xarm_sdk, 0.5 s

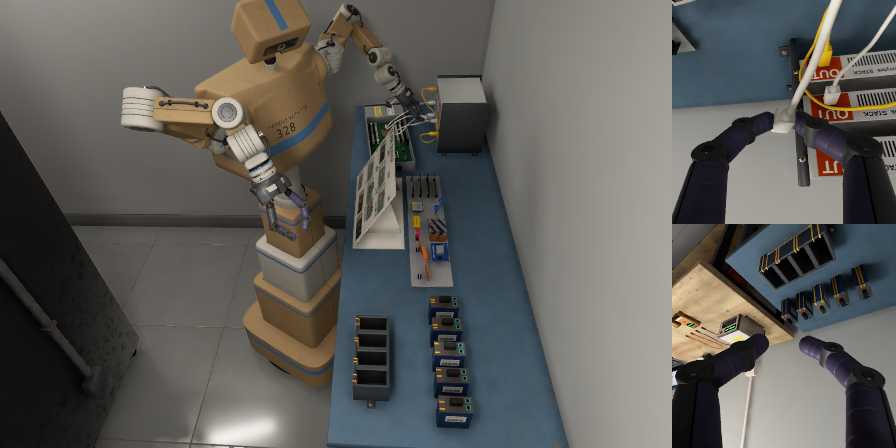R 432 -417 449, 56 -5 -83, 9 100 0, 25, tips 0 -21 146, 0 21 146. L 261 566 187, 58 28 -76, -44 90 0, 10, tips 0 13 145, 0 -14 146. Base. Camera 1014 -1004 1248, -45 57 -69, 81 58 -6
right.set_servo_cartesian([431.7, -416.7, 448.5, -179.7, 34.3, 174.9])
right.set_gripper_position(171)
right.move_thumb(0.0, -21.2, 145.9)
right.move_index(0.0, 20.8, 146.5)
left.set_servo_cartesian([261.1, 565.8, 186.7, 179.7, 40.1, -154.3])
left.set_gripper_position(71)
left.move_thumb(0.0, 12.9, 144.6)
left.move_index(0.0, -14.1, 145.8)
base.move(0.0, 0.0, 0.0)

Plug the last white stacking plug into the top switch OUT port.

right.set_servo_cartesian([432.3, -417.1, 448.3, -179.8, 34.4, 174.9])
right.set_gripper_position(169)
right.move_thumb(0.0, -21.0, 145.9)
right.move_index(0.0, 21.1, 147.0)
left.set_servo_cartesian([235.0, 606.4, 236.7, 185.1, 41.1, -136.1])
left.set_gripper_position(4)
left.move_thumb(0.0, -7.7, 134.0)
left.move_index(0.0, 19.2, 126.4)
base.move(0.0, -0.1, 0.0)
